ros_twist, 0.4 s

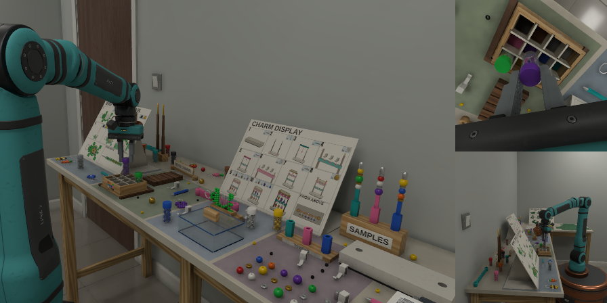R 476 294 916, 0 0 -100, -64 77 0, 24. Base. Camera -167 -714 1233, 74 63 -23, 65 -76 5

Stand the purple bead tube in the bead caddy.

twist: {linear: {x: -0.001, y: -0.001, z: -0.072}, angular: {x: 0.00, y: 0.00, z: 0.00}}
gripper: {position: 0.000}
cmd_vel: {linear: {x: 0.000, y: 0.000}, angular: {z: 0.000}}
